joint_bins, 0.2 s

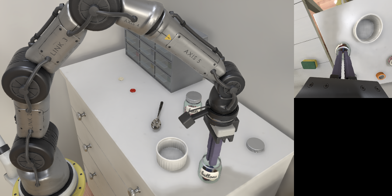R joints 46 11 26 94 0 49 -7, 282 -294 68, 0 0 -100, 64 77 0, 6. Camera -191 -468 635, 61 49 -62, 62 -78 -1

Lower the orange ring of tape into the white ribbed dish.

125 127 120 122 128 143 131 26
